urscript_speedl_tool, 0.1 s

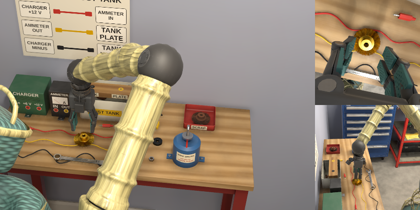R -226 1248 1417, -1 100 1, 100 1 -10, 56. Camera 2111, 2 63 78, 100 -3 0

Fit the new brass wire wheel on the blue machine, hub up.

speedl(in_tool([0.010, -0.015, 0.110, 0.00, 0.00, 0.00]), a=5)
rq_move(156)
